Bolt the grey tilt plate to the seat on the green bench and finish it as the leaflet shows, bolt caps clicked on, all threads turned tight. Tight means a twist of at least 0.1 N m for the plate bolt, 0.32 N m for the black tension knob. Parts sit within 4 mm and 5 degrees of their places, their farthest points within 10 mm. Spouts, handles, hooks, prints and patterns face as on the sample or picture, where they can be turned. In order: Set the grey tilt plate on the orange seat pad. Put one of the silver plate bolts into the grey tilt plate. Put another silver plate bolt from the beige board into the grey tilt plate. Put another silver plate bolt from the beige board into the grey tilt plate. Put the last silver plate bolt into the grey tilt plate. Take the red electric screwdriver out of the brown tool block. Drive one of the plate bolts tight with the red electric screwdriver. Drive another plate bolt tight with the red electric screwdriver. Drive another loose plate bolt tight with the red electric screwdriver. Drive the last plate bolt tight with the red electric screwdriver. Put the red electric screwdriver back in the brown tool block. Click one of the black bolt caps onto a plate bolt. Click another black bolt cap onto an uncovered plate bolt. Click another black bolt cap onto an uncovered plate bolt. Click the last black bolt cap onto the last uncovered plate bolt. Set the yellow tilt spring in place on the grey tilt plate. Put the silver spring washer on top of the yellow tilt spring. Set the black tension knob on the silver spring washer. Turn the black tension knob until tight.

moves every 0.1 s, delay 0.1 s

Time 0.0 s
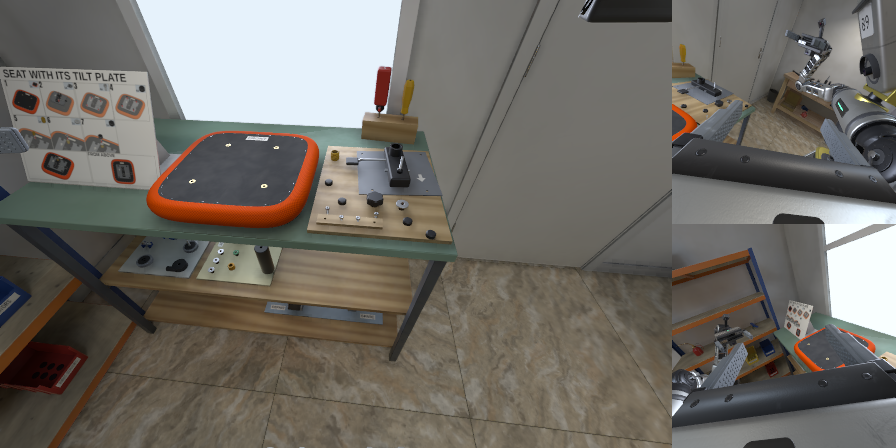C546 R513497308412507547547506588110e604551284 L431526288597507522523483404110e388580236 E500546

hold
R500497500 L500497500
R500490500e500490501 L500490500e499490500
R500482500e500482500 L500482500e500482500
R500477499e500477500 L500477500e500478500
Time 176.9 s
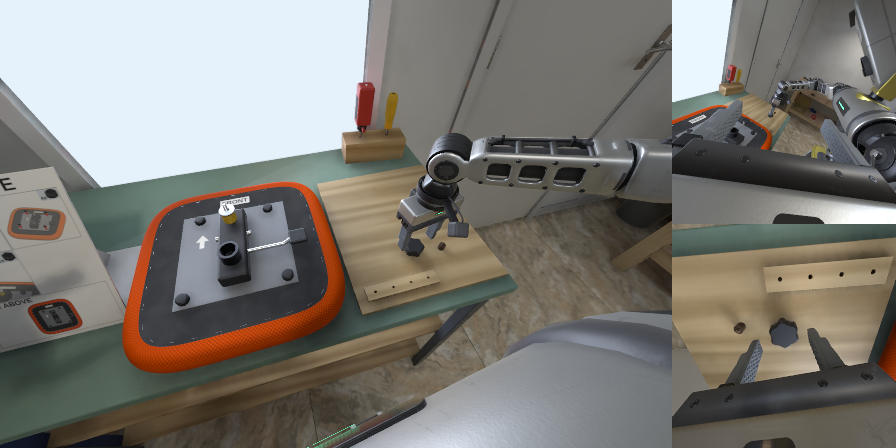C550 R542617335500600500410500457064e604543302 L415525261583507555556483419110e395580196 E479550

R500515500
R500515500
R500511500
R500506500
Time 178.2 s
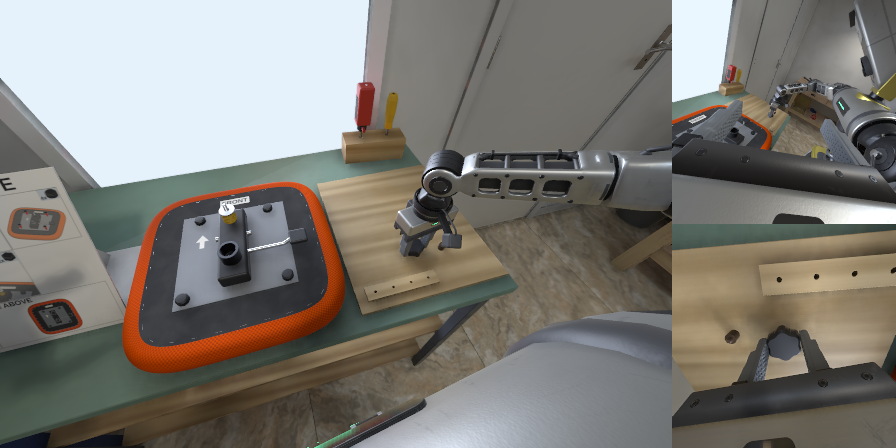C550 R542623335500600500410500457043e603546303 L415525261583507555556483419110e394580196 E479550

R499484500500497500500
R498478500500492500500
R495472500500483500500
R489467500500474500500
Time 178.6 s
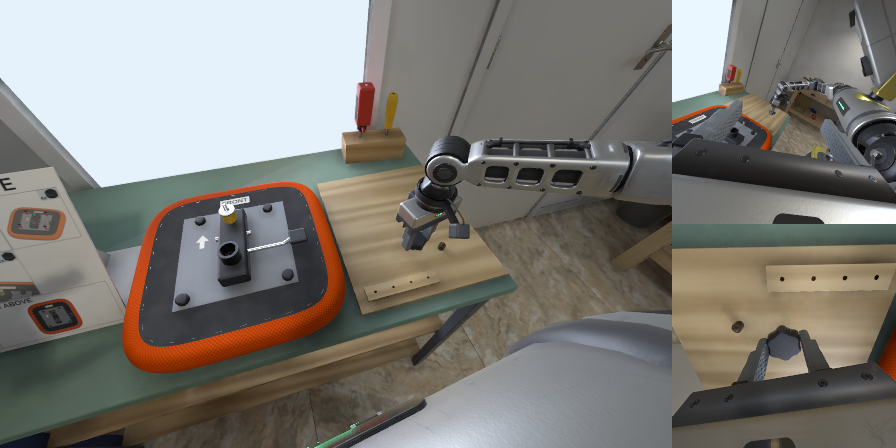C550 R542616335500600500414500449043e604544302 L415525261583507555556483419110e394580196 E479550

R484466501500469500500e493491510
R479467501500467500500
R475470501500466499500
R472472501500466499500
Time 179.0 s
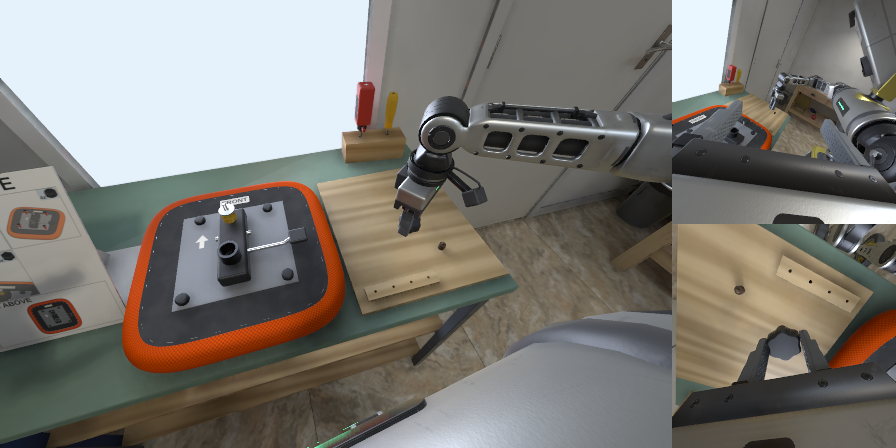C550 R534601335500600500446500416043e601540306 L415525261583507555556483419110e394580196 E479550

R469475501500467500500
R468477501500467500500
R467479502500467500500
R466481502500467500500
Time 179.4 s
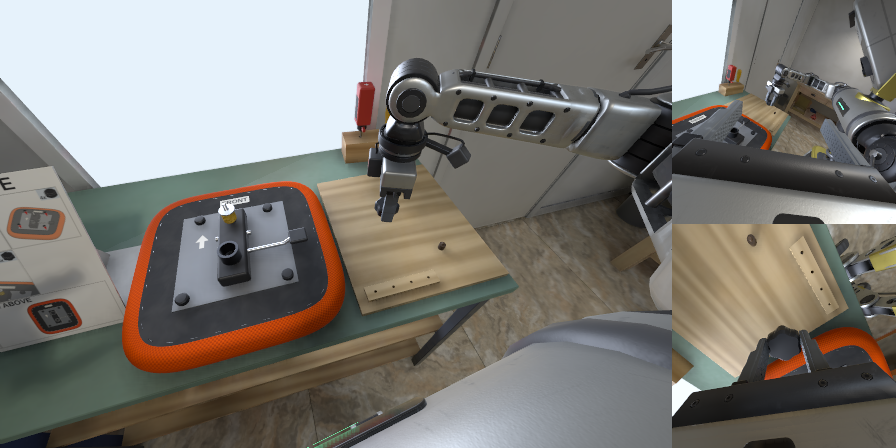C550 R521590335500600500494500400043e591540314 L415525261583507556556483419110e394580196 E479550

R464483501500467500500
R463484501500467500500
R463485502500467500500e465492515
R463487502500467500500e465490513
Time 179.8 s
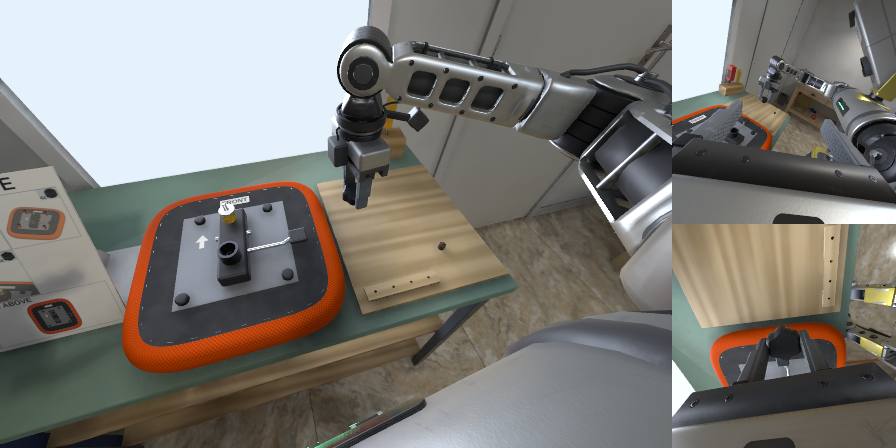C550 R505583336500600500543500410043e577539322 L415525261583507556556483419110e394580196 E479550

R463488501500467501500
R462489501500467501500
R461490502501466501500
R461492502501466500500
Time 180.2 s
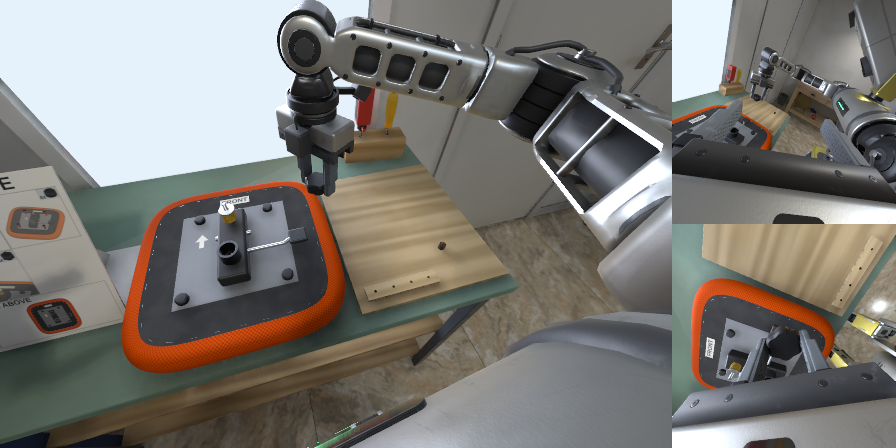C550 R488577336500600500582500442043e561535327 L415525261583507556556483419110e394579196 E479550

R462493502501467500500
R461494502500467500500
R461496502500467501500
R461497501501467501500
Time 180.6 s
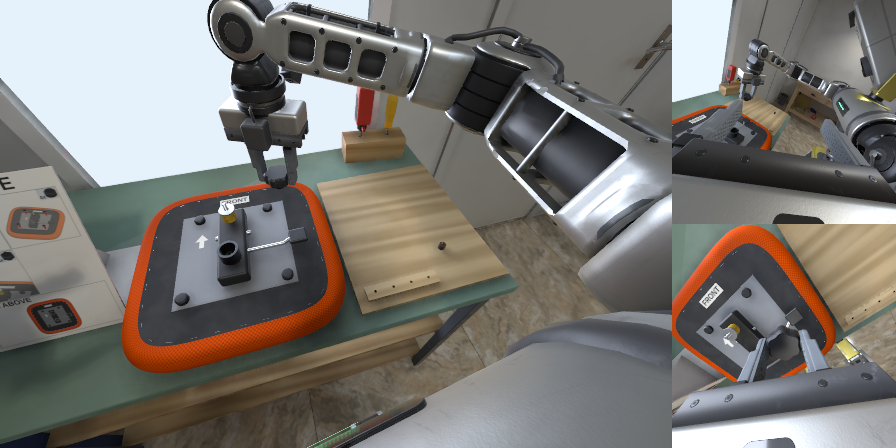C550 R471574337500600499599499489043e543532328 L415525261583507556556483419110e394579196 E479550

R461500501501466500500
R461502502500466500500
R463506502500469501500
R466510501501473501500
